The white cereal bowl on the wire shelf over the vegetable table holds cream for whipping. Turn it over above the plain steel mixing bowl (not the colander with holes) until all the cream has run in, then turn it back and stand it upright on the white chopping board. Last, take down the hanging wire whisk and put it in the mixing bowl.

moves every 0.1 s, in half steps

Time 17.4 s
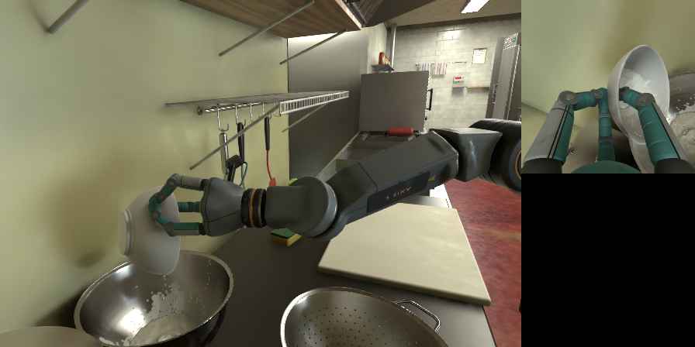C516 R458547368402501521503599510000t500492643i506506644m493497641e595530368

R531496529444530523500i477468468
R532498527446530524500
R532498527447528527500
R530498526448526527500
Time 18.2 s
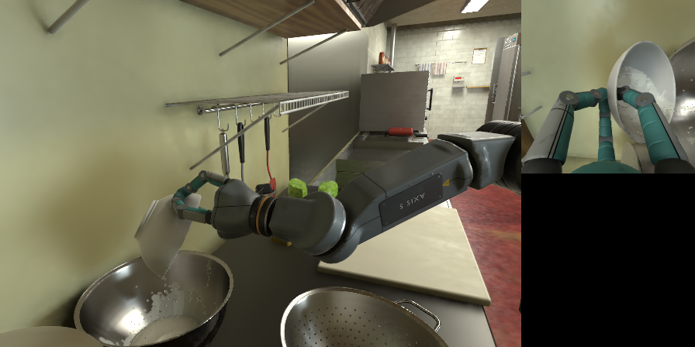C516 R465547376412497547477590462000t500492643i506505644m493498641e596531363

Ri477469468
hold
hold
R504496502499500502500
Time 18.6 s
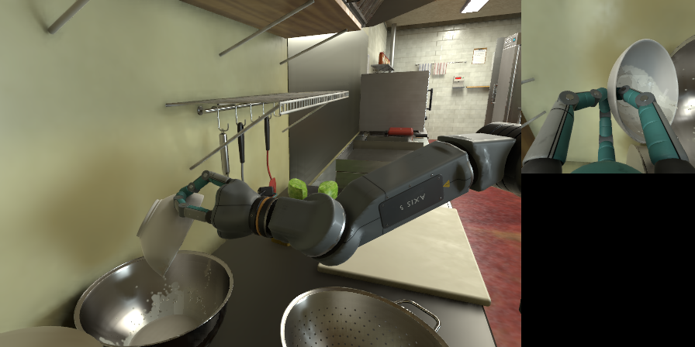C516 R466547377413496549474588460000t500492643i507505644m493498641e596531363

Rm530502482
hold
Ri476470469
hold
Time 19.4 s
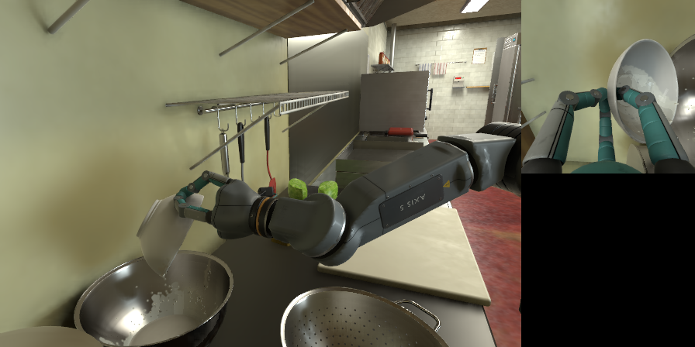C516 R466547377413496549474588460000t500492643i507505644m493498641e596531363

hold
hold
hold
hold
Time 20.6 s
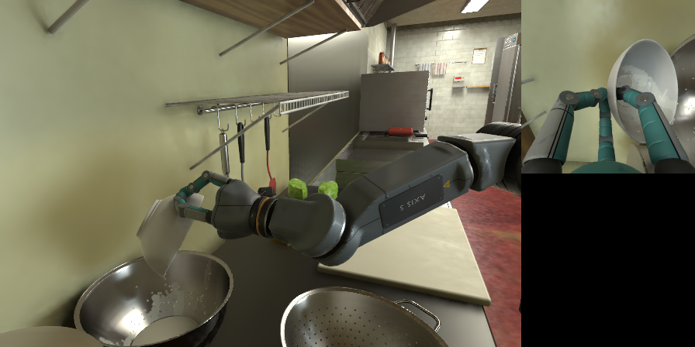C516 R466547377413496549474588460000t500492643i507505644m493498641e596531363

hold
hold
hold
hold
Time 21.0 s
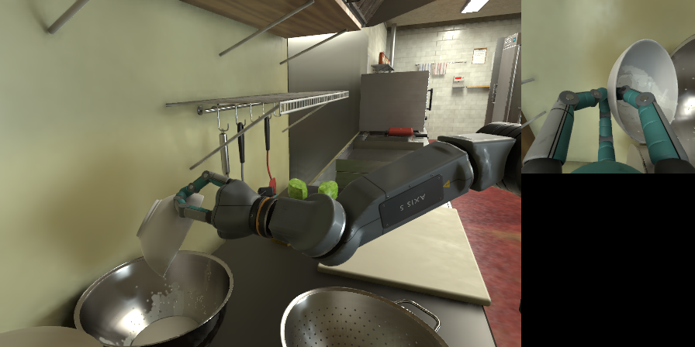C516 R466547377413496549474588460000t500492643i507505644m493498641e596531363

R502494501503498497500
R503496497510496491500
R501496492523492484500
R501496487537486477500
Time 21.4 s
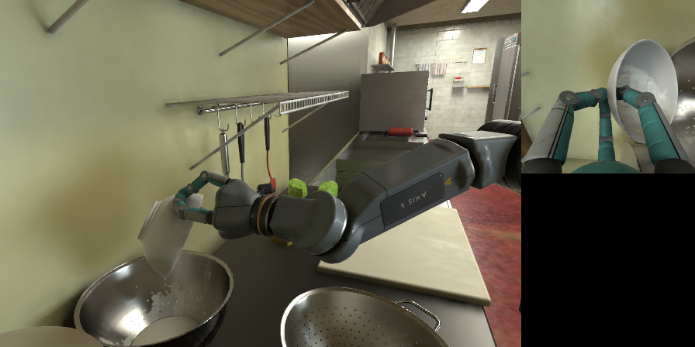C516 R465548376411498546480592465000t500492643i507505644m493498641e596530363

R497498481553480469500m529500482
R497498477565474461500
R497500472578470458500
R496498470585466457500
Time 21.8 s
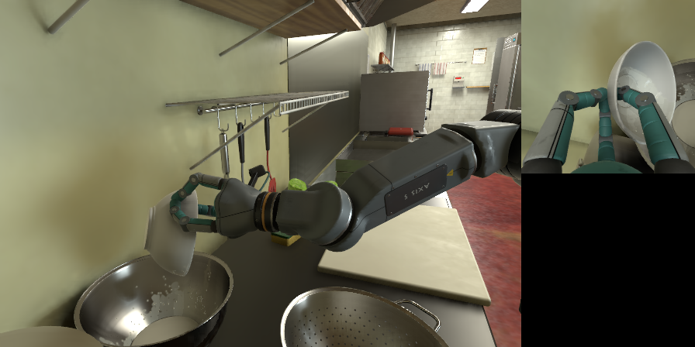C516 R464548371406503534503600499000t500492643i507505644m493498641e598527365

R496500470588464460500
R496500470591462464500
R496500470593460467500
R497500472594458472500
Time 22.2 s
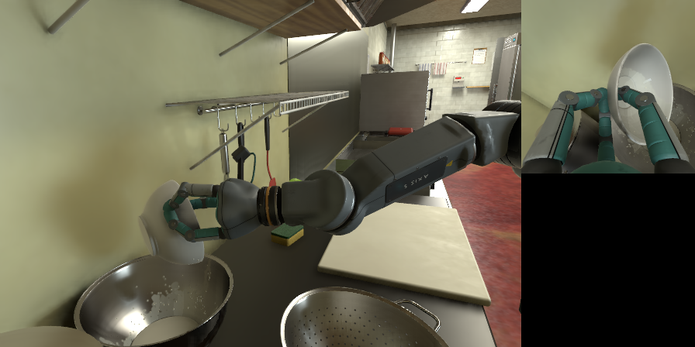C516 R463549366402510517517586548000t500492643i506505644m493497641e600523367

R503502479592460475500
R514502493586462479500
R531506514578470482500
R550508535570476485500i476469468
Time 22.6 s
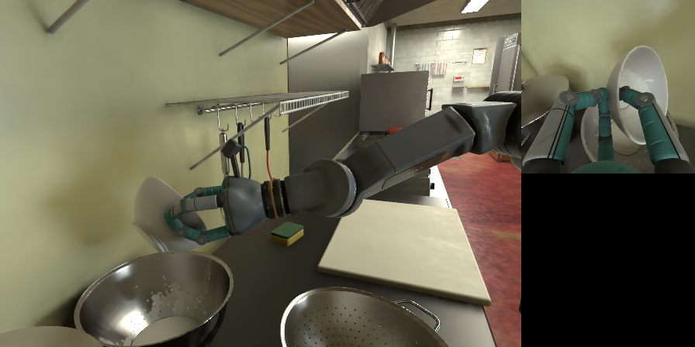C516 R465551364401517504512553584000t500492643i506505644m493497641e602520371

R572510560560484487500
R591514582551492490500
R603516594544498489500i477470469
R610518601542502490500
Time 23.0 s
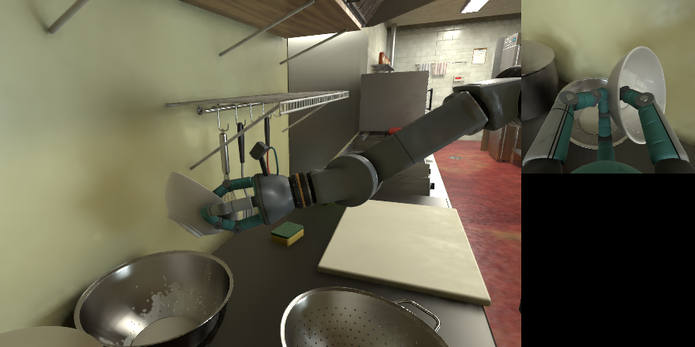C516 R478554377403522504510527596000t500492643i506505644m492497641e610510377

R611518604540502489500
R612518607538504488500i476469468
R612518607539504487500
R612518607539504487500
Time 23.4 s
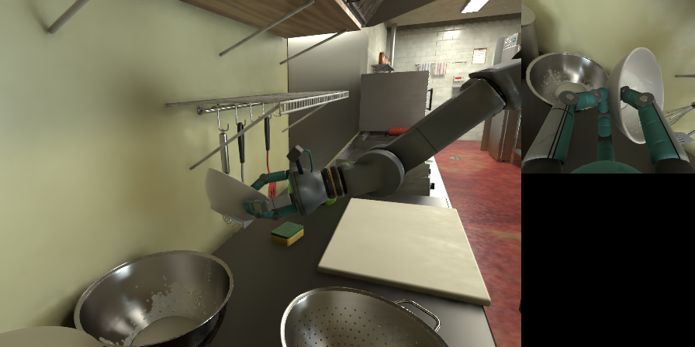C516 R495557393404527511513506599000t500492643i506505644m492496641e621501383

R612518607539504487500i477470469
R612518609537506486500
R612518609537506486500
R612518609536508483500i477469468
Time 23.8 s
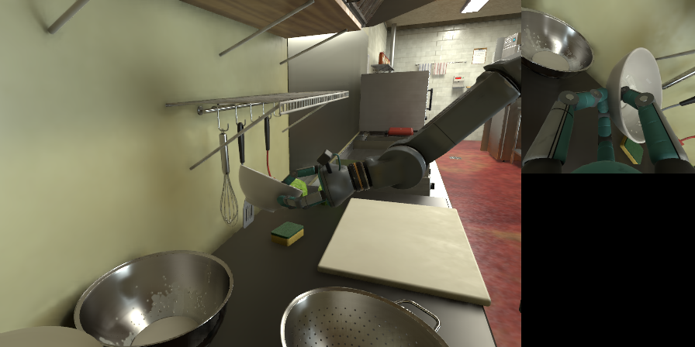C516 R512561410407531519515485598001t500492643i506505644m492496641e632494388

R611518606536508483500
R611520606534508482500i477469469
R611522606531510483500
R609524605527512484500m531503482
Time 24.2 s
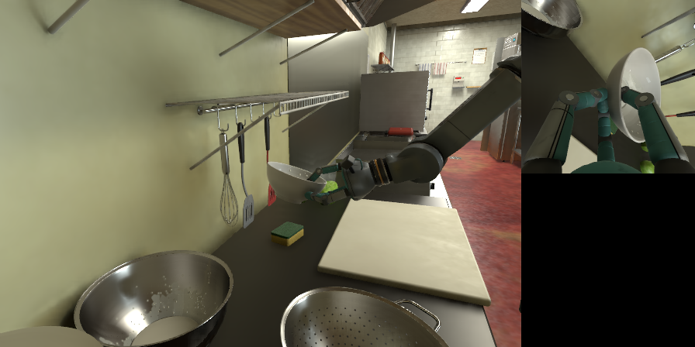C516 R530565427411535528516467593001t500492643i506505644m492496641e641490392

R609528605519516487500i477469468
R608532603514520489500
R608536603508522492500
R606538602505526493500i477469469
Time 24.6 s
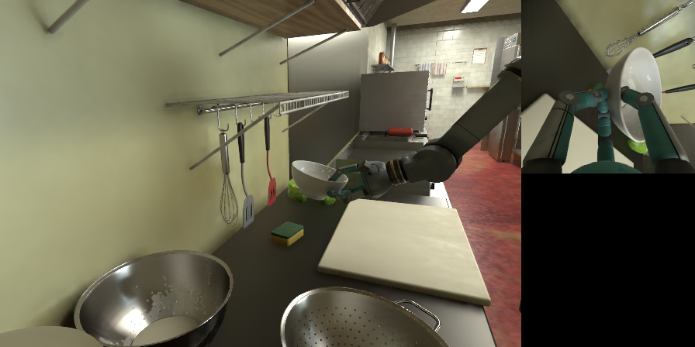C516 R544569442416538538522459589001t500492643i506505644m492496641e647489395

R606540602500528496500i477469468
R606542602500530496500
R606542602500530496500
R606544602500530496500
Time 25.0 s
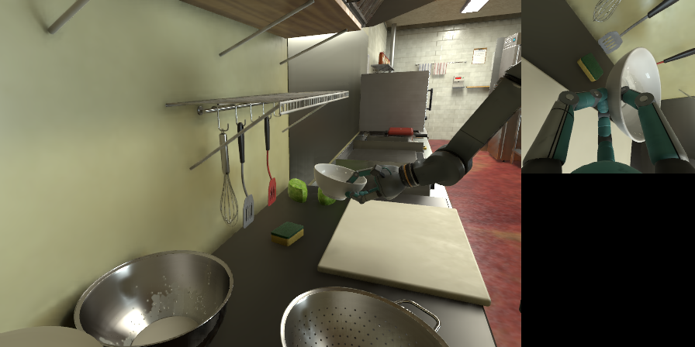C516 R563577461424541551535459584001t500492643i506505644m492496641e649489400

R606542602499532497500
R607542600497532497500
R605542599499532497500
R605542599499532497500
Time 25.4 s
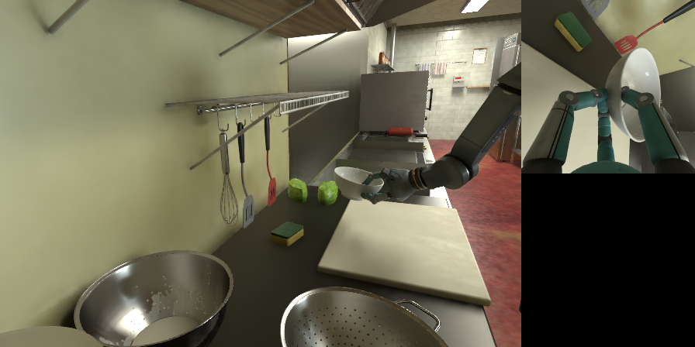C516 R579584477435543562548460578001t500492643i506505644m492496641e650490408

R598544594499530497500i477469469
R591548586499528497500i477469468
R575552573499522497500
R558556556499518497500
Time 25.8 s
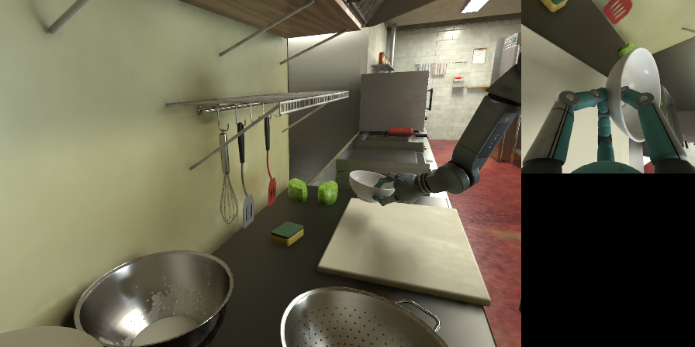C516 R592591490444545569557460572001t500492643i506505644m492496641e650494417

R540554538m531504482
R523550521501508498500
R513538510
R505528502
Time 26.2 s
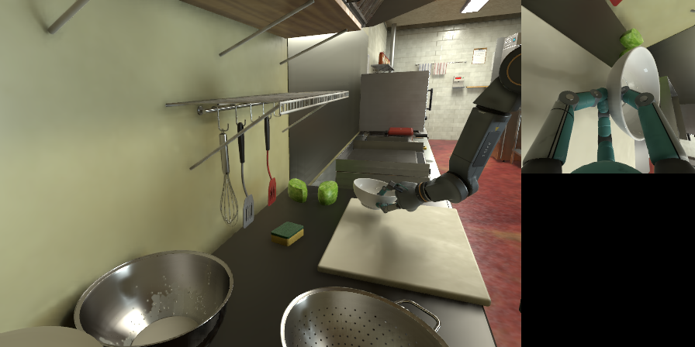C516 R597600495448546572560460569001t500492643i506505644m492496641e647498425

Ri473477470m531491476
hold
hold
Ri478469469m527499484
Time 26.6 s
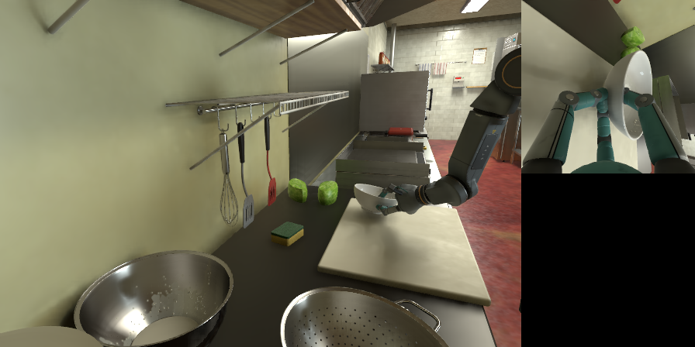C516 R597602495448546572560460569002t500492643i504507644m492495641e646500426

R500498500
hold
R500498500503500499500
R503500499504498495500
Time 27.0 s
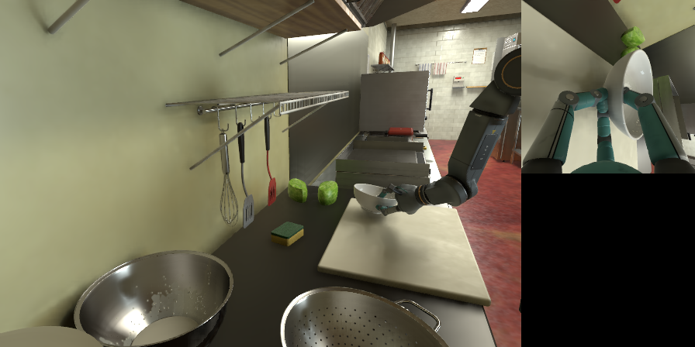C516 R597602495448546572560460569001t500492643i505506644m492495641e646500426

R503504499504496491500
R504512500504492480500i477470468
R506518501505488474500m528499483
R507520499505486469500
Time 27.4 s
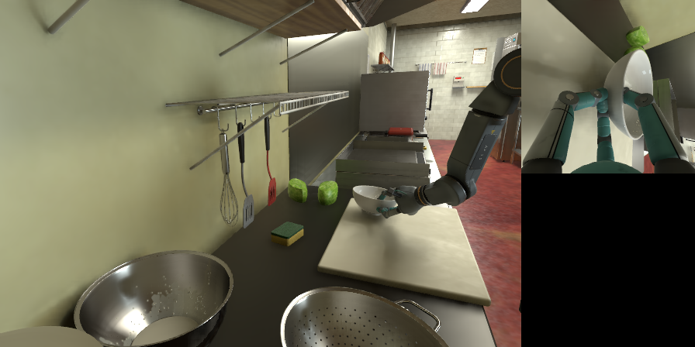C516 R598604495450550571553453571001t500492643i505506644m492495641e646500427

R507522499504486471500
R507520499503488477500m528500483
R504518500
R503512499
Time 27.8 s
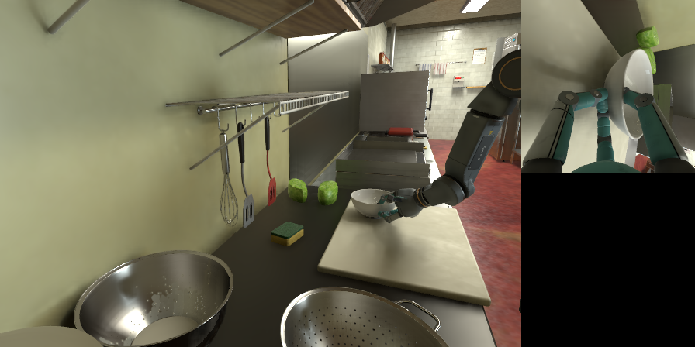C516 R599608495452555569543446573001t500492643i505506644m492495641e646500428

R501508498
R501504498501500498500i477470468
R500502500t500518488i479476476m521496487
Rt500506497i492492494m508499497
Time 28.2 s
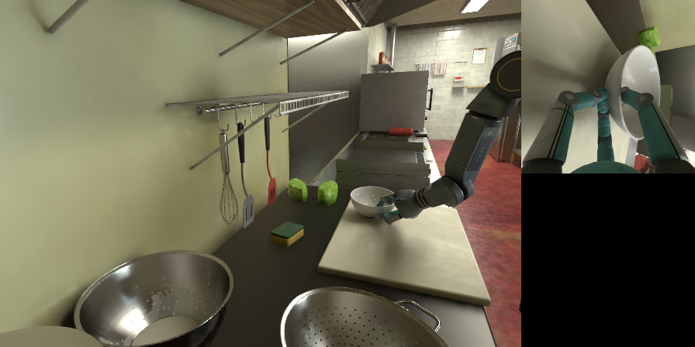C516 R599609495452555569542446573001t500492643i505506644m492496641e645501428

R500500500500500500500t500499500i501501500m499500500
Rt500497500i503501500m498501500
Ri503501500m498502500
hold
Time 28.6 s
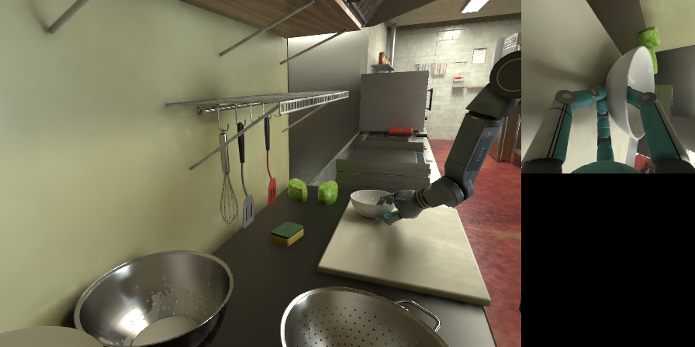C516 R599609495452555568542446573008t500488644i508508645m489496641e645501428

Ri502501500
hold
hold
Rt500498501i503500501m499504502
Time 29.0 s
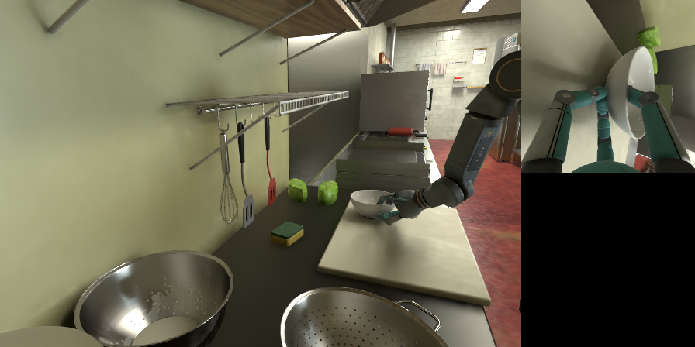C516 R599609495452555568542446573009t500488644i509509645m488497641e645501428

Rt500496502i505500502m497508504
Rt500496502m497509504
Ri504500501m496507504
Ri503499500m497508503
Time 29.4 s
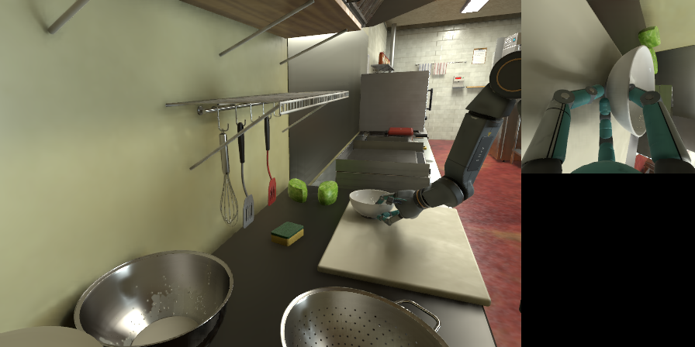C516 R599609495452555568542446573016t500484646i514511647m485503645e645501428

Rm498508502
hold
Ri501497499m500506501
Rt500487501i512503500m489513501
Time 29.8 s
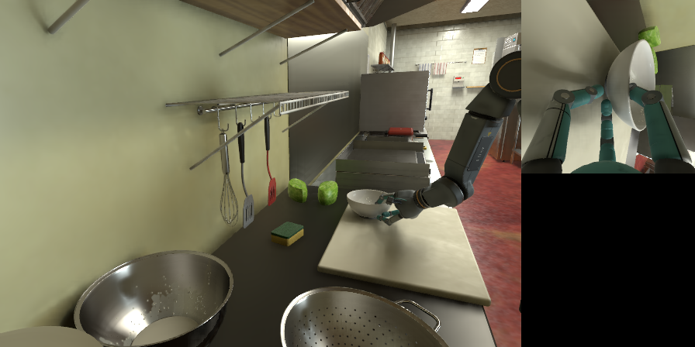C516 R599609495452555568542446573019t500484646i515511647m483507646e645501428

Rt500475501i525510499m476521500
R499498497i527512498m474522498
R497498497500498500500i515508499m484510498
R496498494i502503501m497499500
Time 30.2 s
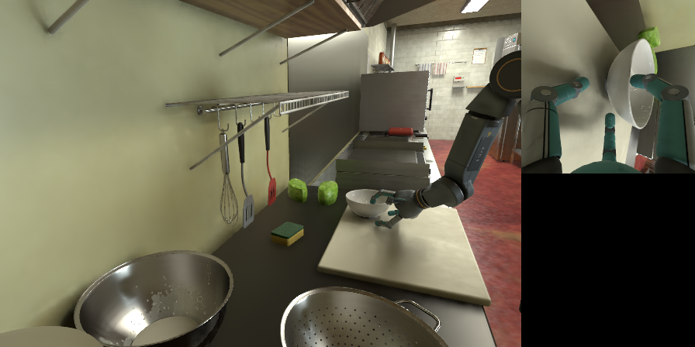C516 R598609495452555568542446573074t500460647i540521645m460527645e645501428

R494496493i496500501m504494501
R494496493500498500500
R492496492m503497500
R493496490500498500500
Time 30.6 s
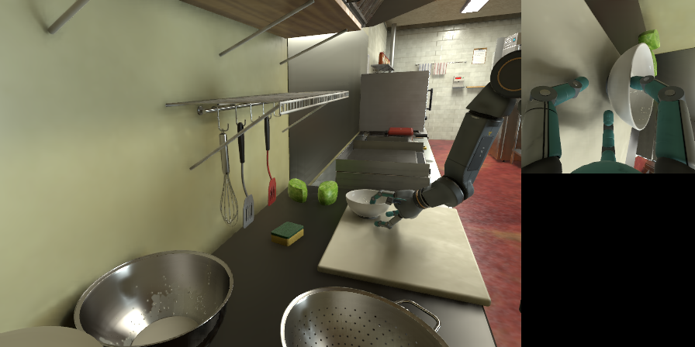C516 R597609493451555568541446573068t500459647i536521646m464521646e645501428

R493496490500498500500
R495492487
R496490481500496500500
R499484473
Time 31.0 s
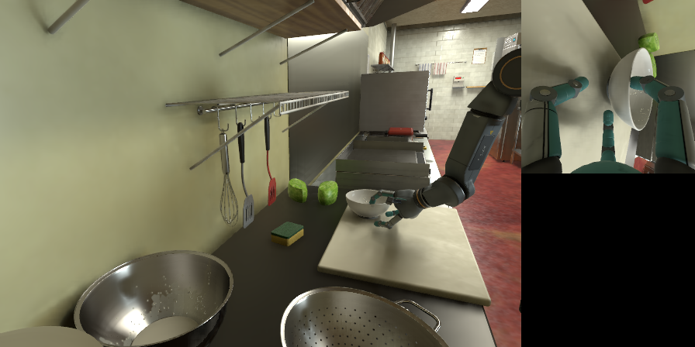C516 R597607491450555567540446574067t500459647i536521646m464521646e645500426

R503476464500494500500
R506464457503494499500
R510450452508492497500
R512434453516486494500
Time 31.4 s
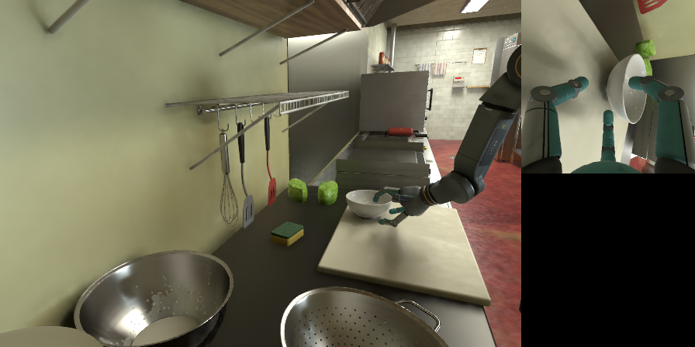C516 R598602485448554567537444574067t500459647i536521646m464521646e648496421

R511418457526482490500
R501408463540474485500
R485402469551466479500
R460406471561460472500
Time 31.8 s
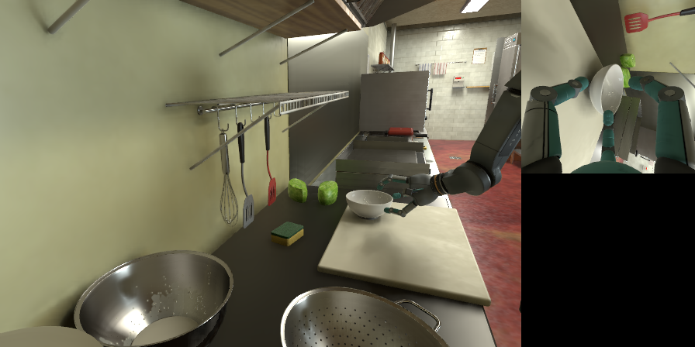C516 R598589479444546569524429567067t500459647i536521646m464521646e655490410

R434414471566454466500
R409428468570450461500
R386442465571448457500
R370450462574446456500
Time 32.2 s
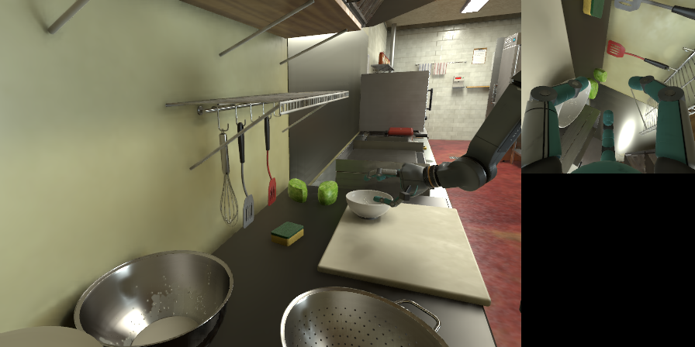C516 R583576474432531566489406534067t500459647i536521646m464521646e655488405

R360458460575448454500
R358460459576450457500
R357460458580452459500
R357460458581456461500
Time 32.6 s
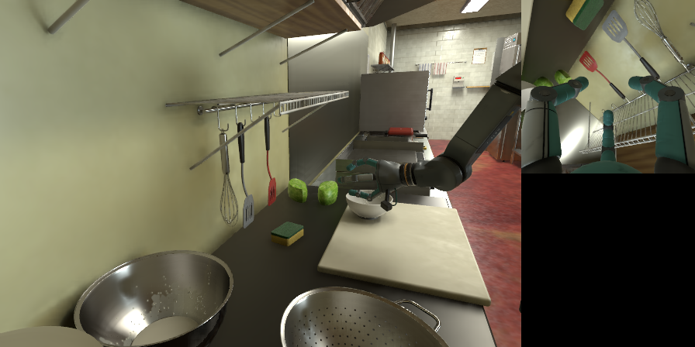C516 R560569467422523558464408487067t500459647i536521646m464521646e647490404

R357460458582458464500
R357460458583462467500
R357460456584464469500
R358460461585468470500
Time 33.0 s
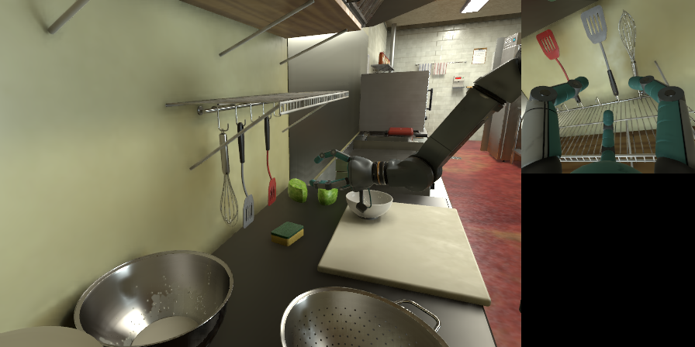C516 R537563460414514549456431442067t500459647i536521646m464521646e637494404

R360462466585472472500
R366466478583478476500
R372468492580482477500
R386472504572488480500
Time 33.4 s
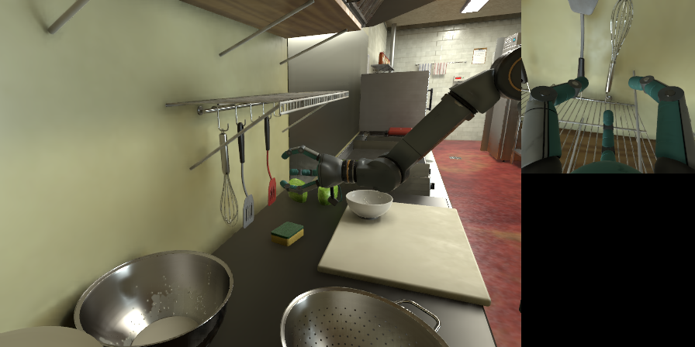C516 R518558456410506543458466416067t500459647i536521646m464521646e627501405

R405478517562494484500
R428484520547496488500
R450488519535498491500
R470492513522500495500
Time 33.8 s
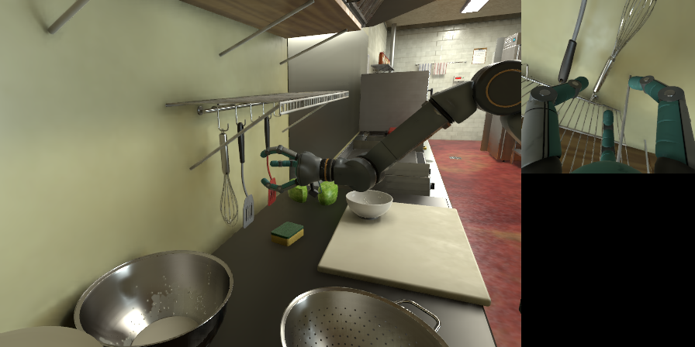C516 R504555459409501541459497409067t500459647i536521646m464521646e619507407

hold
hold
R499498502
hold
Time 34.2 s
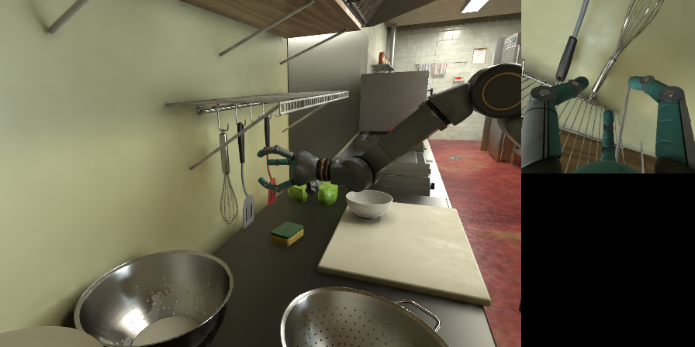C516 R502555460409500541459500409067t500459647i536521646m464521646e618508408

hold
hold
R496498505t500503500i497498500m503498500
R486496507t500509498i490494498m510494498
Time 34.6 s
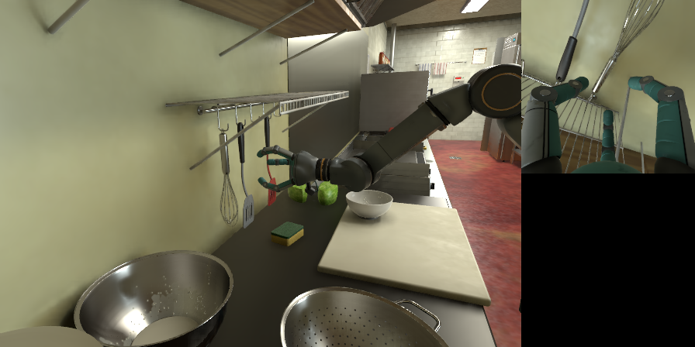C516 R502555460409500541459500409066t500460647i536521646m464521646e617509408

R468496514t500504499i496497499m504497499
R449496521500498500500t500499500i501500500m499500500
R433498527i504502501m496502501
R422498533t500497501
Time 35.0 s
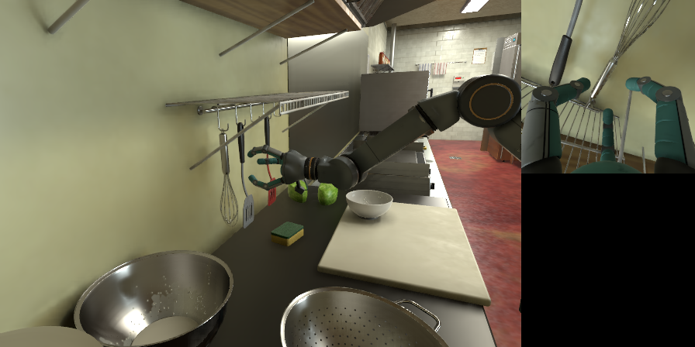C516 R493555463409500540460500409060t500462646i533519646m467519646e613513410

R422498533
R428498529
R444498523
R461496518
